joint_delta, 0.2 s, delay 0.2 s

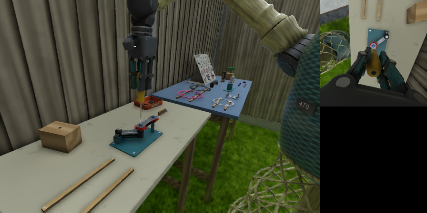R joints 137 32 44 113 -57 -63 9, 663 -118 231, 0 1 -100, 74 -67 -1, 24. Torso joints 594. Camera 609 415 369, -2 -93 -38, -100 0 6

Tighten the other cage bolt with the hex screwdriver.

R558435414502578567925476
